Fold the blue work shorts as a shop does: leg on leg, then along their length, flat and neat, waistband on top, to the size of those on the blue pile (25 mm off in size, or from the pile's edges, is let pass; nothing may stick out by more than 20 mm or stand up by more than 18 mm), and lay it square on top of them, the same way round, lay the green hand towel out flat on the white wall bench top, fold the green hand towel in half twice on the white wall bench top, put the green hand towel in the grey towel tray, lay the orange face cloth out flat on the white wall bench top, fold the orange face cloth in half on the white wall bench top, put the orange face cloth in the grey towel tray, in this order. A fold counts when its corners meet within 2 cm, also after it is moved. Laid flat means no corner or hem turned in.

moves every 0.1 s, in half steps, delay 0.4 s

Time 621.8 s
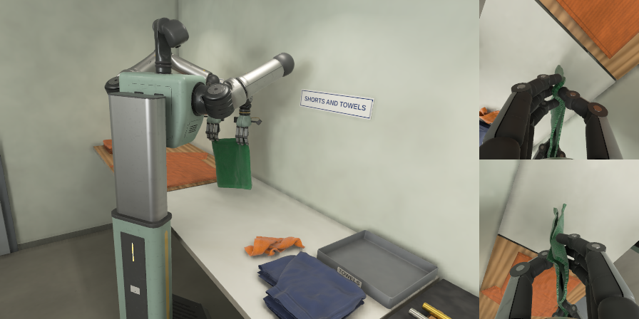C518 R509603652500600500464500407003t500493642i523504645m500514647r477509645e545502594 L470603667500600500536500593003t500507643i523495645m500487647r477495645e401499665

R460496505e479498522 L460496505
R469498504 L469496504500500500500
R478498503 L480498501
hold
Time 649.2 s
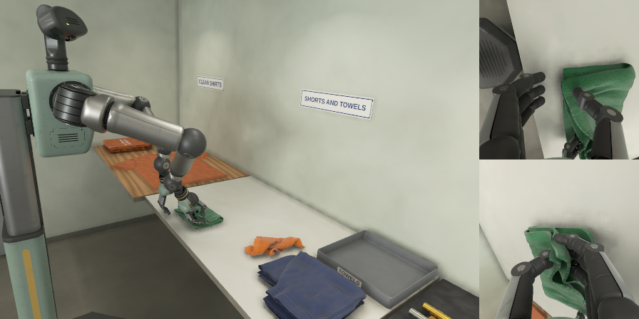C518 R464672566547583528428555458003t500493643i523502644m500514647r477506644e462566491 L428674591517598510587480545047t500533645i523469647m500468647r477468647e380559633

R496498501497498501500
R495498502497494503500
R496498505497492503500
R497498503496494505500
R494498500490496516500t500505497i500502500m500492497r500501500
R492500497485498524500t500499500i500505501m500495499r500503501
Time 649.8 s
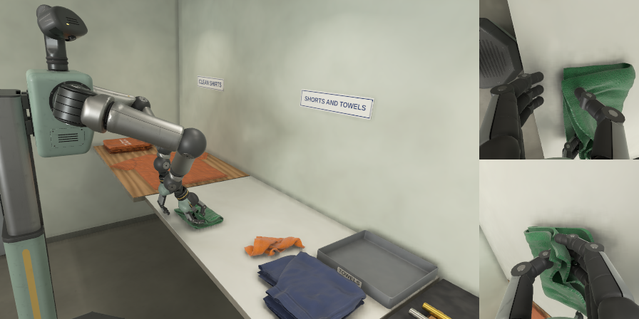C518 R464672566547584528428555457003t500493643i523502644m500514647r477506644e462566491 L428673591517598510587480545050t500535645i523467647m500467647r477467647e380559633

R491500495486500522500t500491502i500512502m500500499r500508502
R488502493488502517500t500493502i500508502m500497499r500505502
R489502494489502513500t500490502i500510501m500501499r500507501
R491500497491500512500i500503501m500500499r500502501
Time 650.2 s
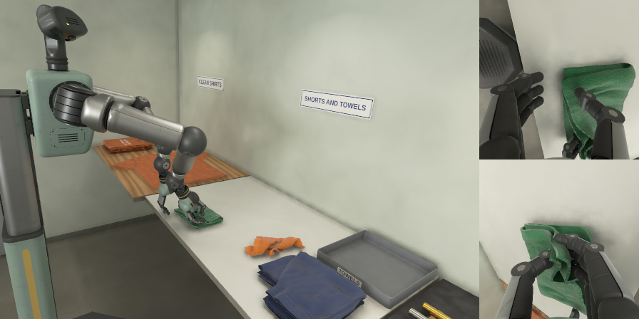C518 R463673567540588526427548452003t500493643i523503645m500514647r477506645e463564491 L428673591517598510587480545050t500535645i523467647m500467647r477467647e380559633

R495500496494500511500t500494500i500505500m500504500r500505500
R495502496495500509500t500499500i500501500m500502500r500502500
R495500496495500507500t500497500i500504500m500505501r500504500
R492498497496500505500t500499500i500502500m500502500r500502500
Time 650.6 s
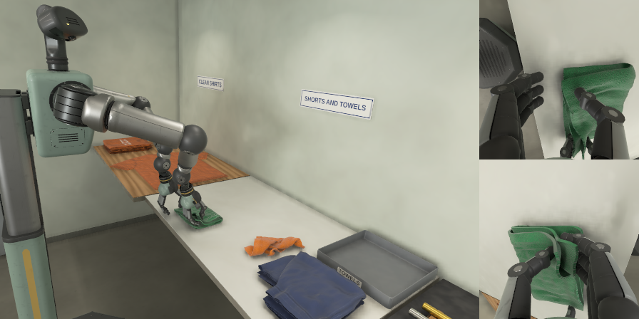C518 R461673565527595517421532448009t500486645i523512646m500513646r477513646e462564494 L428673591517598510587480545050t500535645i523467647m500467647r477467647e380559633

R492498497496500505500t500495500i500505500m500505500r500505500
R495498496496500505500t500499500i500501500m500501500r500501500
R495498496497500503500t500496500i500504500m500504500r500504500
R494498498497500503500t500499500i500501500m500501500r500501500
